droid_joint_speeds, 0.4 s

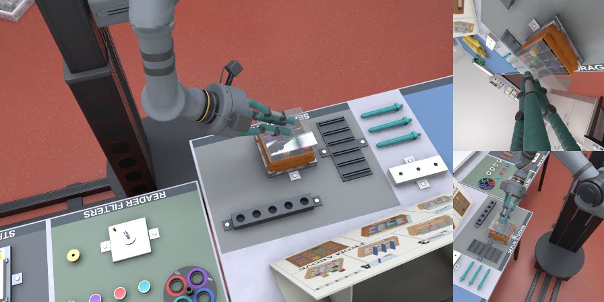R joints 22 91 64 103 -102 -69 123, 307 -387 113, 80 1 -60, -60 -1 -80, 14. Torso joints 778. Camera 88 -939 924, 8 54 -84, 97 -24 -6

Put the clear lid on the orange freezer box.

[0.00, -0.01, 0.01, 0.00, 0.01, 0.01, -0.01, 0.94, 0.000]
